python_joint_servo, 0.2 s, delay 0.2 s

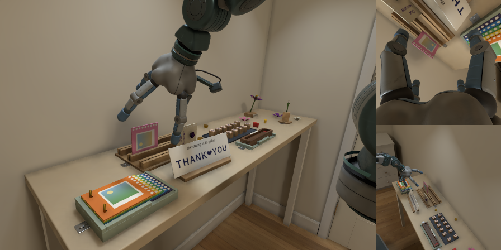R joints -20 23 1 120 6 26 -81, 662 4 982, 55 -12 -83, 26 96 4, 160, tips 0 -94 157, 93 0 158, 0 93 158, -94 0 157. Torso joints 540. Base. Camera 330 420 1106, 48 -83 -29, -86 -51 4
arm.servo_j([-0.356, 0.409, 0.016, 2.089, 0.099, 0.448, -1.417])
arm.gripper.move(0.160)
arm.move_thumb(0.000, -0.094, 0.157)
arm.move_index(0.093, 0.000, 0.158)
arm.move_middle(0.000, 0.093, 0.158)
arm.move_ring(-0.094, 0.000, 0.157)
torso.move(0.540)
base.move(0.000, 0.000, 0.000)

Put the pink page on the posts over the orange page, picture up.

arm.servo_j([-0.309, 0.387, -0.089, 2.235, 0.109, 0.130, -1.779])
arm.move_thumb(0.000, -0.093, 0.158)
arm.move_index(0.093, 0.000, 0.157)
arm.move_middle(0.000, 0.094, 0.157)
arm.move_ring(-0.093, 0.000, 0.158)
